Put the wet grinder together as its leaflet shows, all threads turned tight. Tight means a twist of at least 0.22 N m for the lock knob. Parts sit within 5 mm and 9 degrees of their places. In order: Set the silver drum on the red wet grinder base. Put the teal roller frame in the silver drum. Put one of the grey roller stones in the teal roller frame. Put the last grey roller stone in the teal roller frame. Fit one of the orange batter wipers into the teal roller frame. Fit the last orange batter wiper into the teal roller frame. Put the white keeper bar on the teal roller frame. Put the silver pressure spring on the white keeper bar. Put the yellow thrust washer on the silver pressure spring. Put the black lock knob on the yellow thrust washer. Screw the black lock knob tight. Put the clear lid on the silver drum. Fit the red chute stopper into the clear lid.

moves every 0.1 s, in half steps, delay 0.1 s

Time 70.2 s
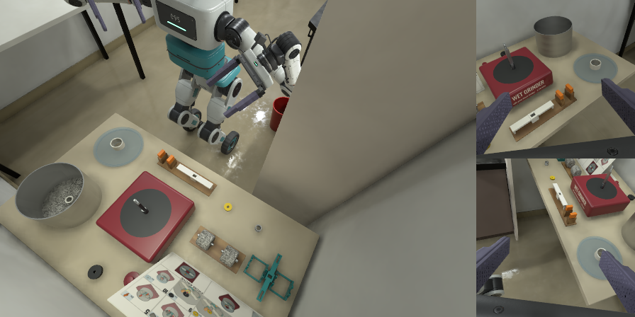C561 R407626453540565435417495444128e333635521 L493635378423552464455494589128e572664433

hold
R500494500 L500494500
R500480500e500480500 L500480500e500480500
R500466500e500464500 L500464500e500464500
R500458500e500458500 L500458500e500458500
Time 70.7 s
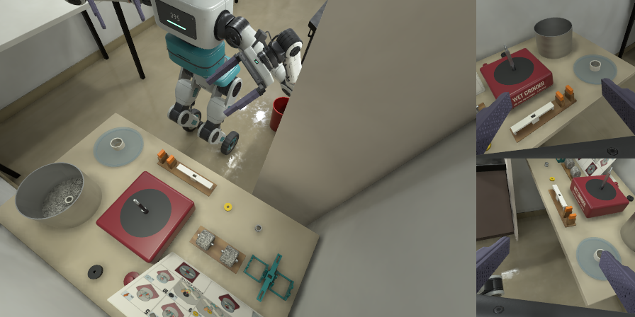C561 R407623453540565435417495444128e333634520 L493632378423552464455494589128e572662433

R500464500e500462500 L500464500e499462502
R500474500e499472502 L500474500e499474502
hold
hold
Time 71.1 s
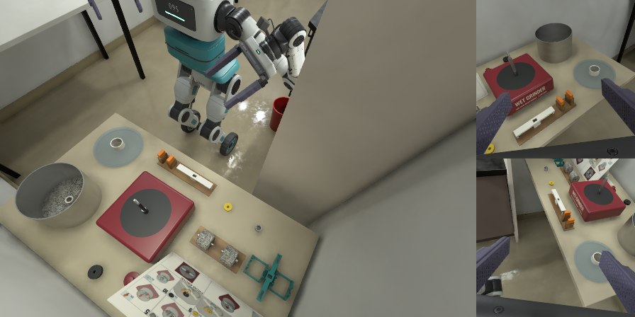C561 R407616453540565435417495444128e333626521 L493625378423552464455494589128e572654433

hold
hold
hold
B500500502
B500500510
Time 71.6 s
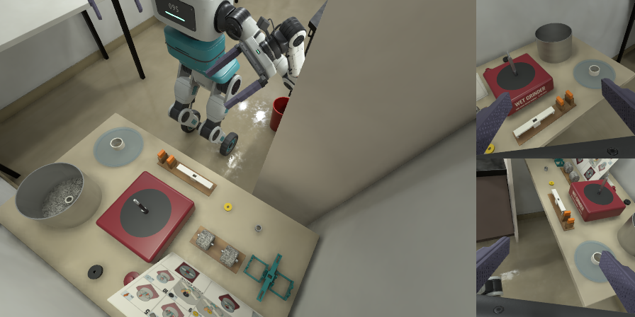C561 R407616453540565435417495444128e333625521 L493625378423552464455494589128e572654433

B500500523
R503500499 B500500537
L503500499 B500500550
B499500560
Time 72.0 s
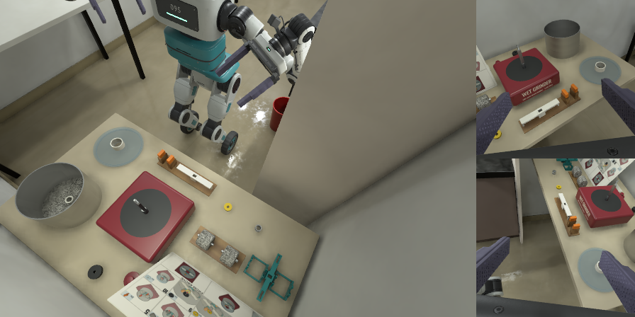C561 R412616448545565439422495438128e333625512 L505625381426552457447494585128e577654440

L502500501 B499500567
B500500571
L502500501 B500500573
R501500498 B499500573
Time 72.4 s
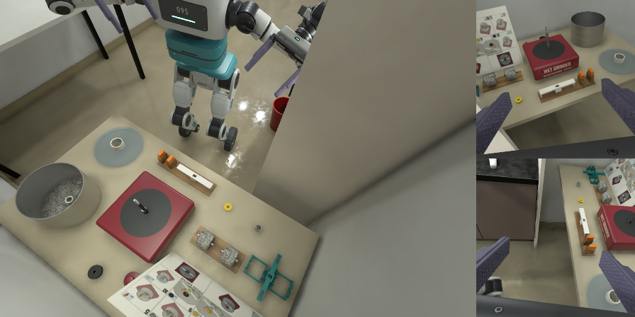C561 R428616439557565449436495423128e336625486 L532625392436552443431494572128e589654463

B499500570
B500500564
B500500555
B500500544
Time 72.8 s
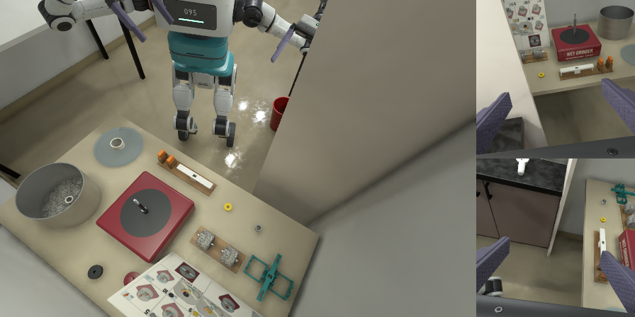C561 R444616432566565462453495412128e346625459 L556625408449552431418494557128e598654491

R497500501 L498500499 B500500532
R497500501 L497500498 B500500518
B501500508
L498500499 B507500511
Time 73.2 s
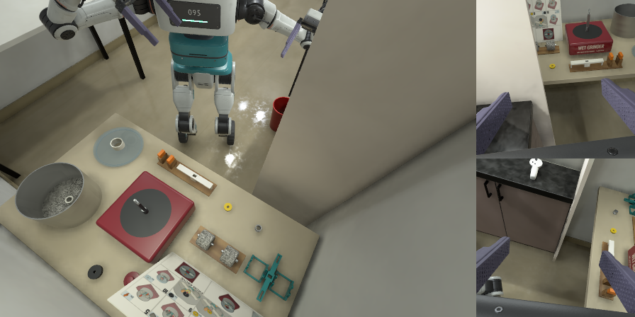C561 R451616431569565468461495408128e352625447 L564625416455552427413494549128e599654504

B518500525
B529501541
B537502553
L503502499 B543503562
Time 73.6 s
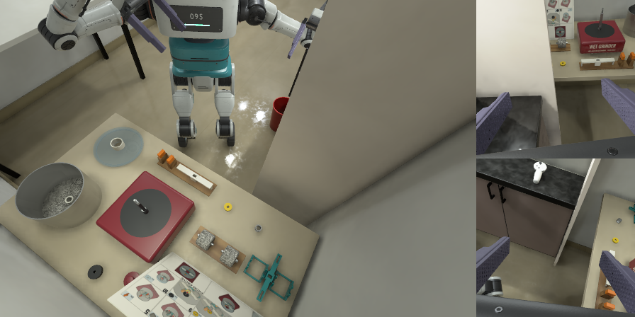C561 R459616421571565474469495405128e357625432 L573625416462552423409494541128e600654507

B547503568
L502500501 B549503571
B548503571
R502500501 B545503566
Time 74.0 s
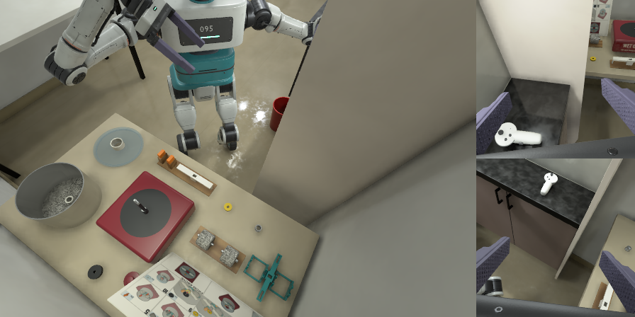C561 R478616403575565487487495401128e378625392 L591625419476552418403494524128e601654514

B540502558
L500500500 B533501548
R497498501 L498500499 B524501535
B514501520
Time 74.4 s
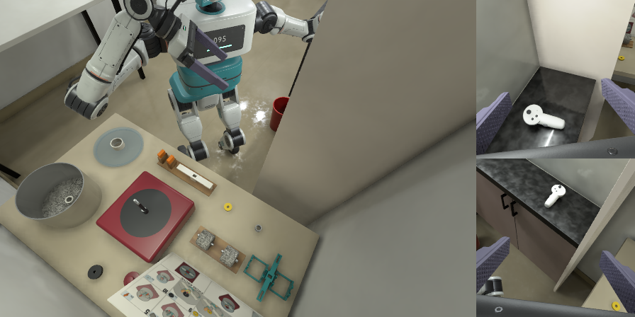C561 R500616389576565501505496400128e404625361 L608625425491552415400494507128e601654520

hold
L497498501
hold
R498500499
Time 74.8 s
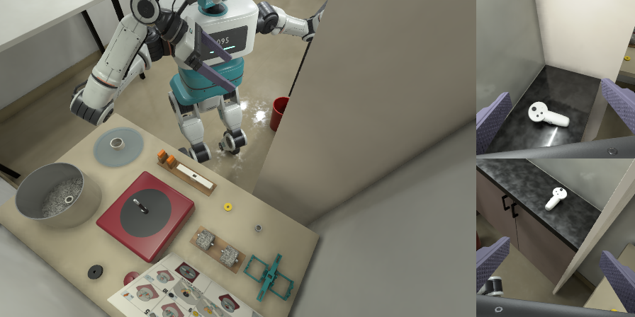C561 R504616387576565504509495400128e409625355 L611625427494552415400494503128e601654522

hold
hold
R478512486498496503460
R454524467495492509460
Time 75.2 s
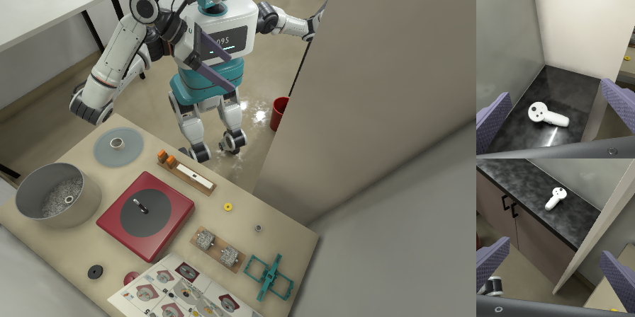C561 R504616387576565504509495401128e409625355 L611625427494552415400494503128e601654522

R433534451493488512460
R421540444492484514460
R417544440491482516460
R415544439490484517468
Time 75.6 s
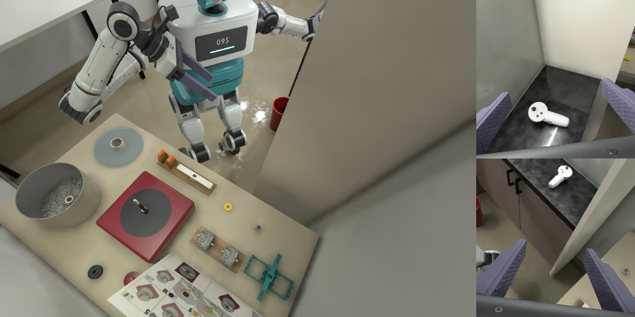C561 R488624376569572508520491402072e396632360 L612625427494552415400494503128e601654521

R414546440490484517500
R414546440490484517500e443500541
R413544438492484518500e444486542
R413544438492484518500
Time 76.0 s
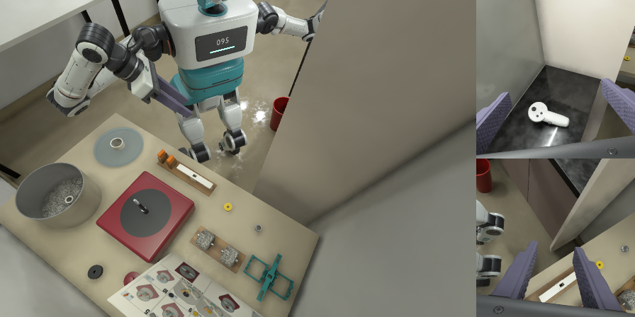C561 R470634363559580511533488406050e383635369 L611625427494552415400494503128e601654521

R415544439490482517500e460484535
R415546439488482516500e465480533
R413544438488484516500
R413544438490484517500
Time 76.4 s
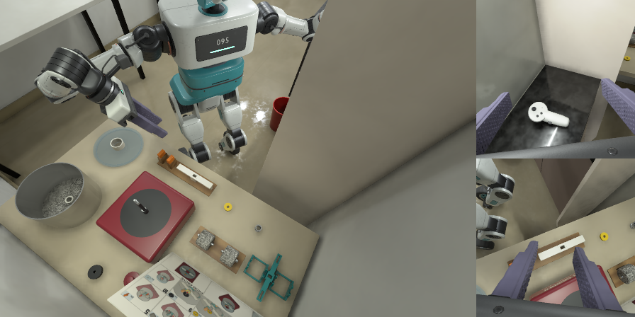C561 R453642352549587512545487412050e374631378 L612625427494552415400494503128e601654521

R414544436490484517500
R416544437490484517500
R415544439490484517500
R414544436490484517500e498494499
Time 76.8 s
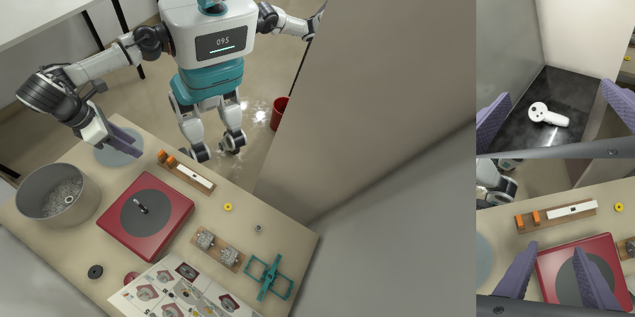C561 R432653337535593512558488420050e372631380 L611625427494552415400494503128e601654521

R414542436490484517500e501494498
R414540436488482516500e504496493
R415544434488482516500e509500489
R416542432487484518500
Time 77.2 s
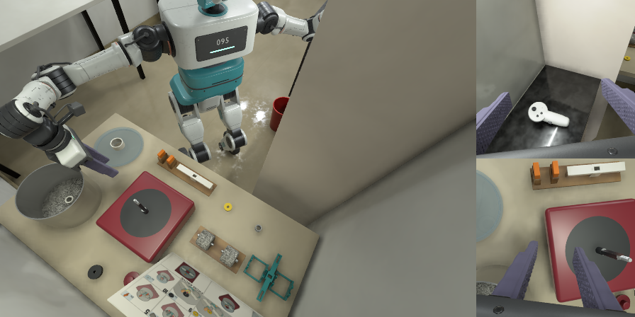C561 R413662324523597510569491429050e372630380 L611625427494552415400494503128e601654521

R416542432489484519500
R416542432490482517500
R416542432488482516500
R419540436488484516500
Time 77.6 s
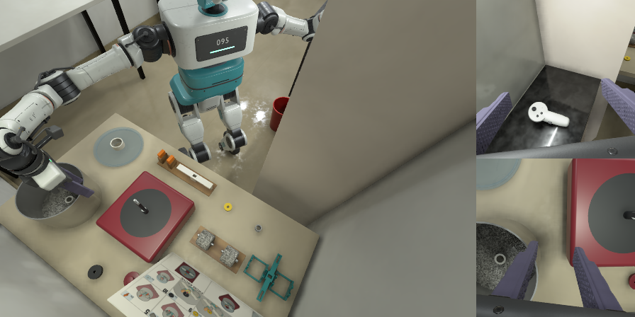C561 R396670312512599506578495437050e375631376 L612625427494552415400494503128e601654521

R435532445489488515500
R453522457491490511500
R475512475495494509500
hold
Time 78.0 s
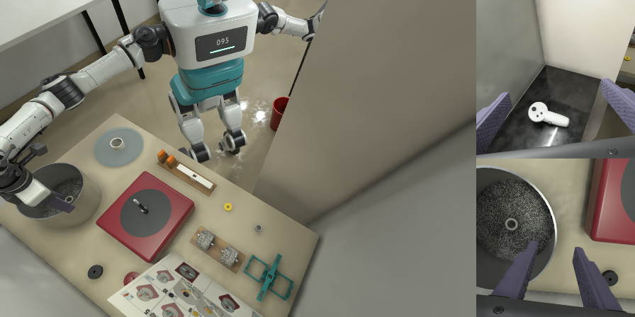C561 R380677300501600501584499446050e380632372 L612625427494552415400494503128e601654521

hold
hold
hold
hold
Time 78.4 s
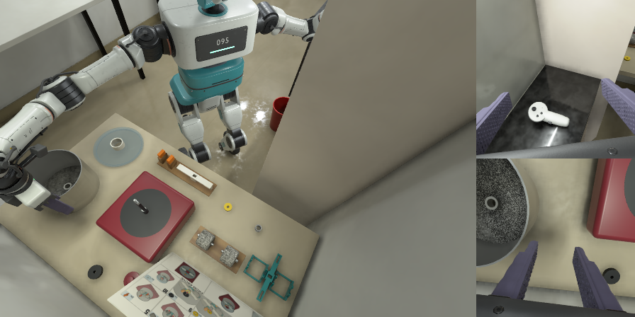C561 R380678300500600500584500446050e380632371 L612625427494552415400494503128e601654521

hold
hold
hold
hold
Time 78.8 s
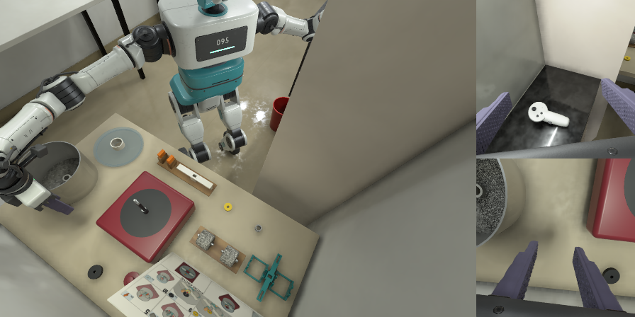C561 R380678300500600500584500446050e380632371 L612625427494552415400494503128e601654521

R492500518
R483500539
R475498557498500499500
R475500566
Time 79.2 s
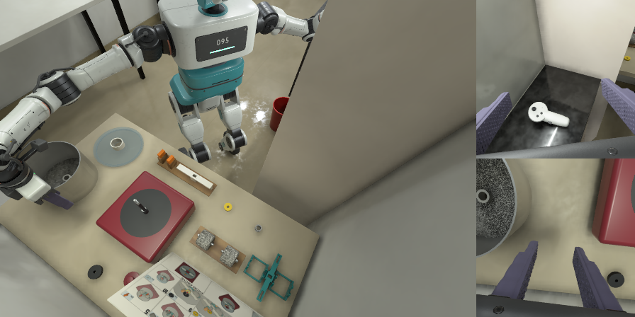C561 R379678304500600500584500446050e376632376 L612625427494552415400494503128e601654521

R477500561
R484500544
R494500524
hold
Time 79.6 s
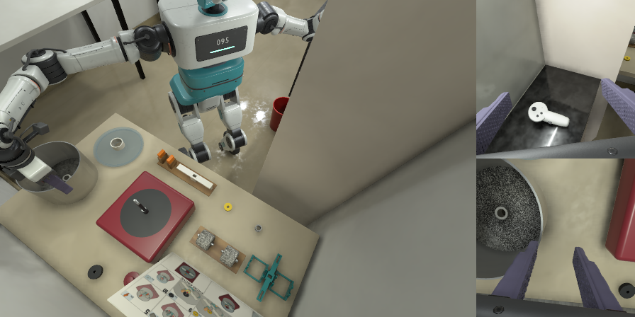C561 R374678316500600499584500446050e365624390 L611625427494552415400494503128e601654521

hold
hold
hold
hold
R492508518
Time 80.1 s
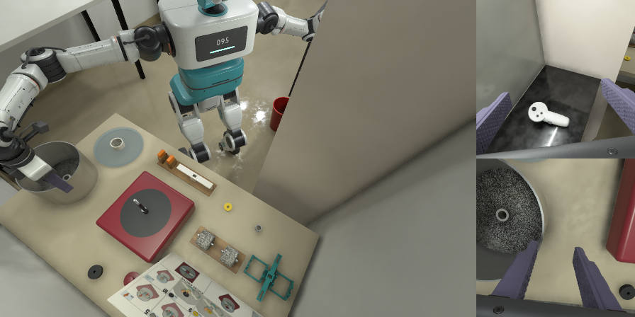C561 R374678317500600500584500446050e364624390 L611625427494552415400494503128e601654521

R485518535
R486532533
R494548519
R498558508
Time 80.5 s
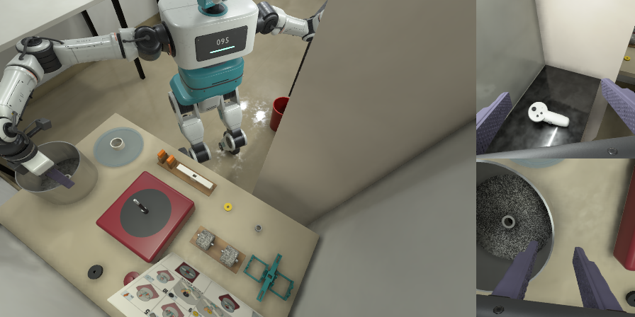C561 R372682322500600499584500446050e361619397 L611625427494552415400494503128e601654521

R498562503
R500560500
R500560500
R500560500
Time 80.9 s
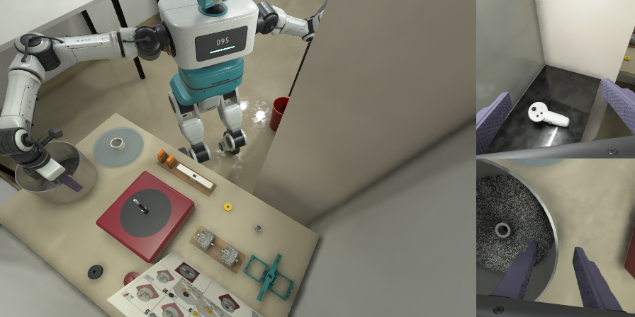C561 R372695323500600500584500446050e361618397 L611625427494552415400494503128e601654521

R500556500
R500546500
R500532500
R500516500
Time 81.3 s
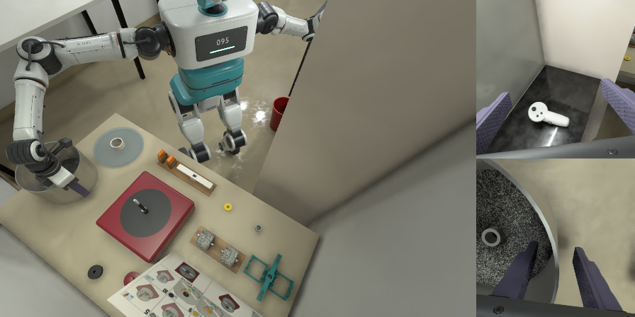C561 R372707323500600500584500446050e362620396 L611625427494552415400494503128e601654521

hold
R500500500
R500500500500500500460
R500500500500500500460
R500500500500500500460
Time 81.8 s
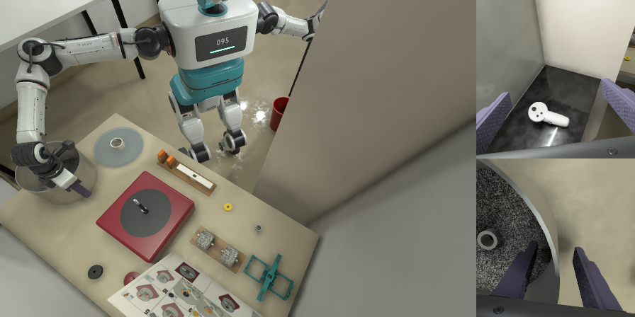C561 R372709323500600500584500446050e362620395 L611625427494552415400494503128e601654521

hold
R500500500500500500464
hold
hold
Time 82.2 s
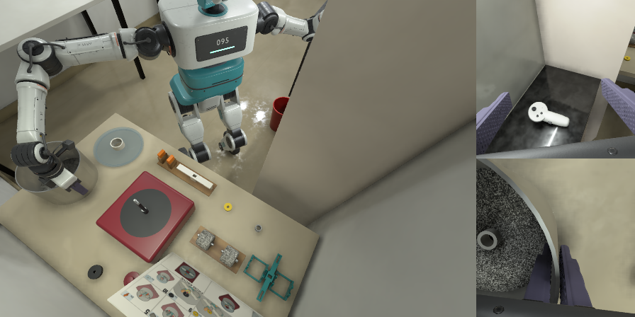C561 R372709323500600500584500446010e362620395 L611625427494552415400494503128e601654521

hold
hold
hold
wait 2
R501474498500500500500
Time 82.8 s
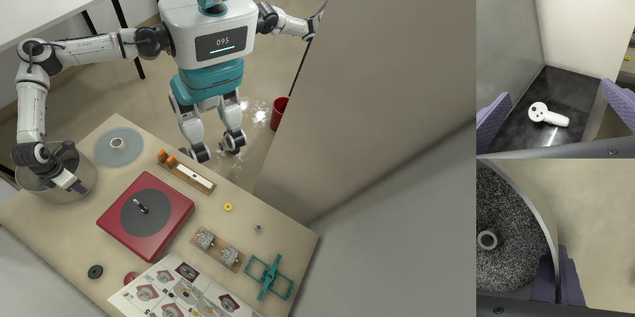C561 R372709323500600500584500446002e362620395 L612625427494552415400494503128e601654521

R506448497500498500500
R525420489501494503500
R545398486506488510500
R565400479506484510500
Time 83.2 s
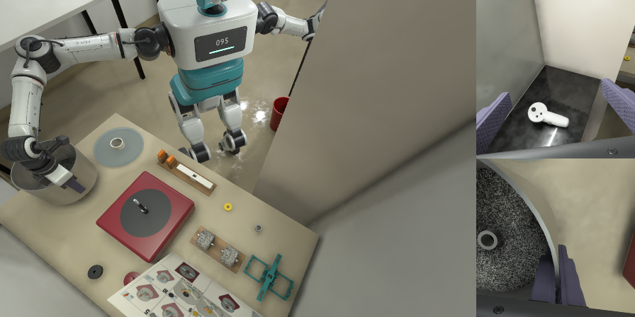C561 R375699321504600498586496449002e361619397 L611625426494552415400495503128e601654521

R569412475502482508500
R569420475501482507500
R571420476501482507500
R573420477503482506500e552536433
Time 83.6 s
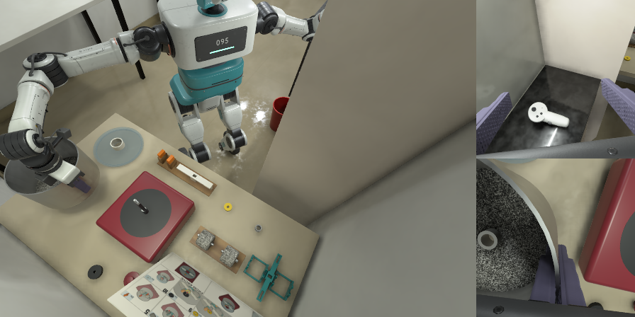C561 R389684316503600499591497459002e366626388 L611625426494552415400495503128e601654521

R571420476503482506500
R565424479501482507500
R560432483500484509500e552488449
R557434484501486510500e546456459 Le501500498
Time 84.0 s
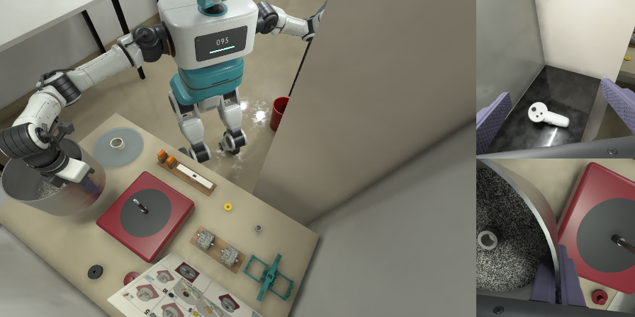C561 R406668309505600499596495473002e377631375 L611625426494552415400494503128e601654521

R560426479501484510500e551438458 Le502500497
R561424477499484513500e559434460
R551434483500486516500e550448468 Le500502500
R533450491499492513500e541458480
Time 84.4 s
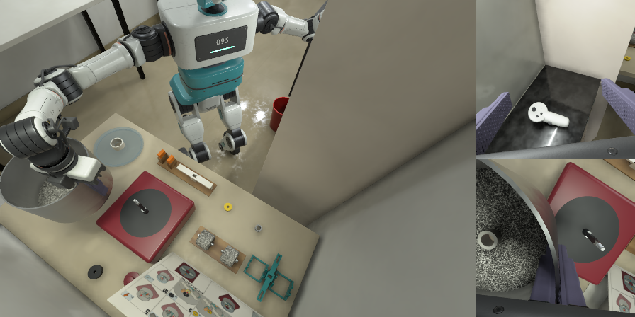C561 R417657305504600500598496483002e386621367 L611625426494552415400494503128e601654521

R514468496
hold
hold
R500488504501498514500
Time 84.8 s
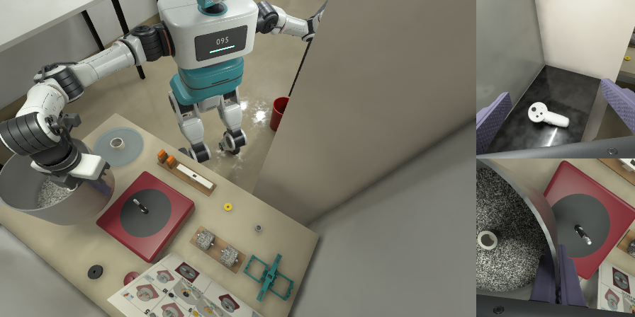C561 R422652303503600499599497486002e390616365 L611625426494552415400494503128e601654521

R500488504503498515500
hold
R498486503501500514500
hold
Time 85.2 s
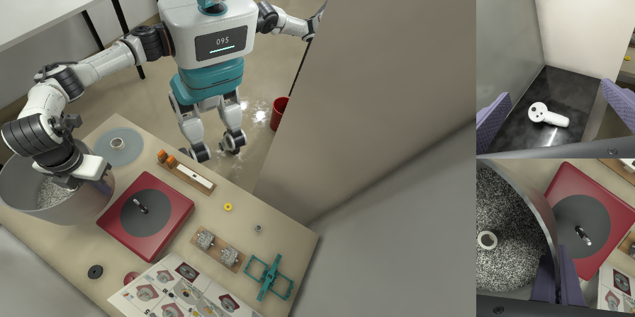C561 R422652303502600500599499487002e390615364 L611625426494552415400494503128e601654521

hold
R520488502
R540488497
R555488496e529484489 Le502500501
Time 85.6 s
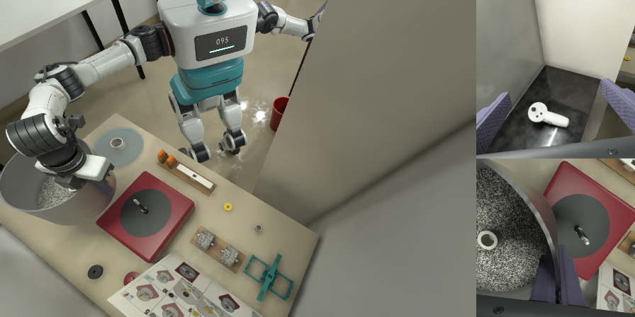C561 R423652303500600500599500486002e391615364 L611625426494552415400495503128e601654521

R554488498e528478491 Le502500501
R552486497e535480487 Le500498500
R553486495e543486485 Le500498500
R555488496e546488484 Le500498500
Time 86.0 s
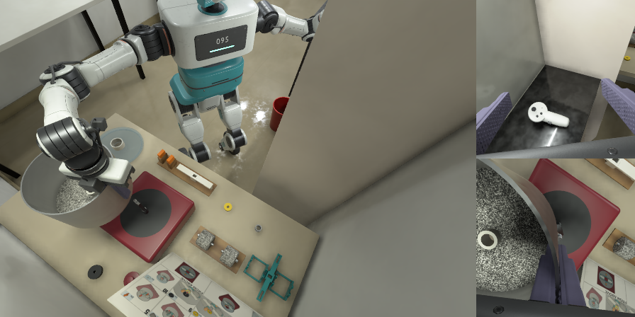C561 R436652301501600499599499487002e397612361 L611625426494552415400494503128e601654521

R555488496e545490486 Le500498500
R555488496e546488487 Le500498500
R555488496e548488488
R553488495e552488490 Le503502502
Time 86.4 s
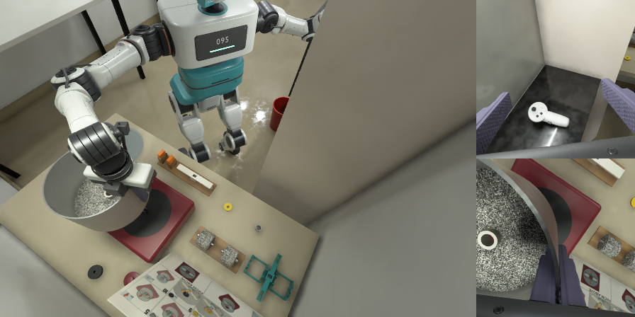C561 R447652300501600499599499487002e406611358 L611625426494552415400494503128e601654521

R550488496503500515500e552488493
R542492498e547494494 Le510502503
R535494499e536494497
R515506502e518504501 Le509504500
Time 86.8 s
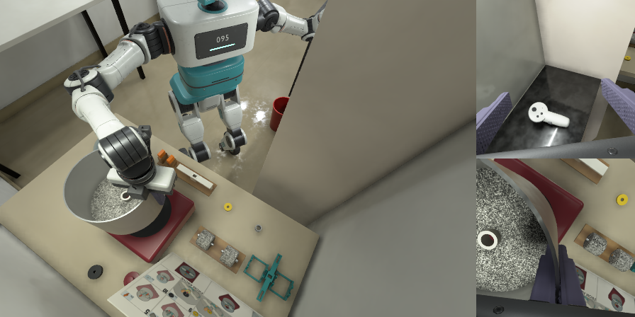C561 R460653298500600499599500487002e415609355 L611626426494552415400494503128e600653521

R505508503e505502503
R495516504e501508503 Le508502502
R496514503e500504504
R496518503e501510503 Le507502504
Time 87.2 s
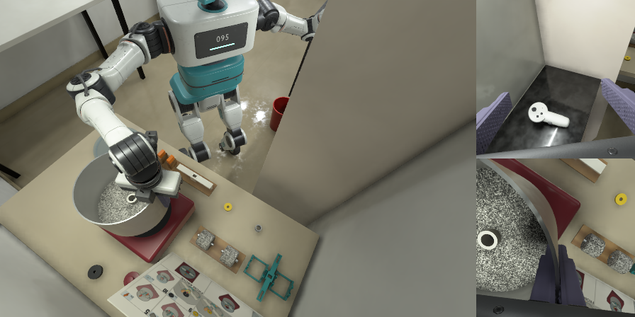C561 R462657298501600499599499487002e416611354 L611625426494552415400495503128e600653521

R499516502e501506503
R495522504e499512502 Le511504501
R498524503e498508503
R498540503e496518503 Le511504501
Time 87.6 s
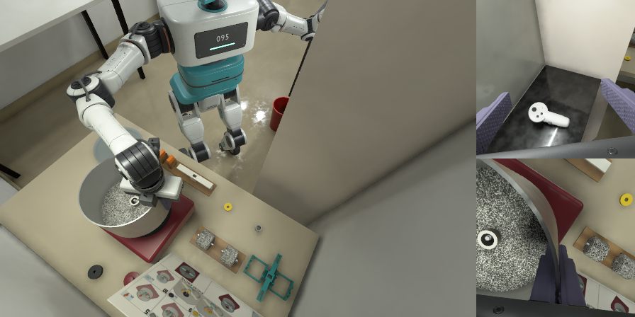C561 R461665298500600499599500486002e414615354 L611625426494552415400494503128e600653521

R499544502e494518503
R498548503e497522501 Le510502503
R496538503e499512502
R498530503e503512499 Le511504501
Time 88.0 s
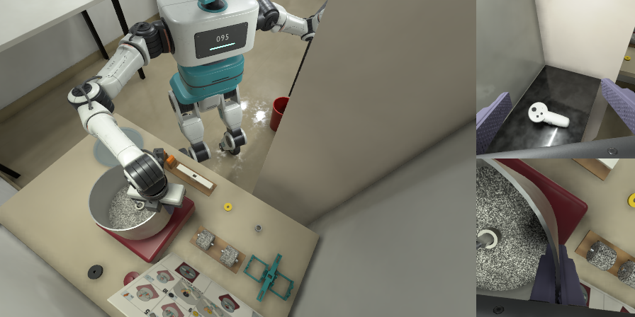C561 R461678298501600499599499486002e412620354 L611625426494552415400494503128e600653521

R499514502e503504499
R498514503e504506500 Le511504501
R497510501e504500500 Le508498502
R496512503e504506497
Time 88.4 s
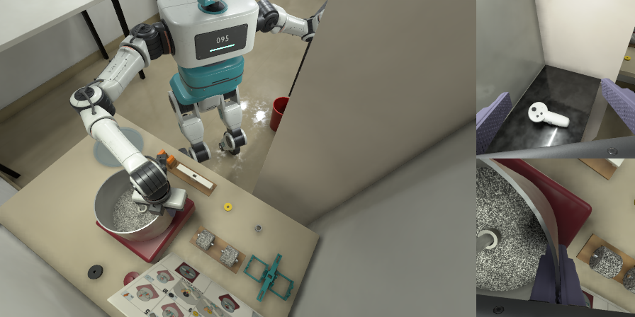C561 R461685298500600499599500487002e411623355 L611625426494552415400494503128e601654521

R499506502e503500499 Le500498500
R498502503e504498500 Le502502501
Re505496498
hold
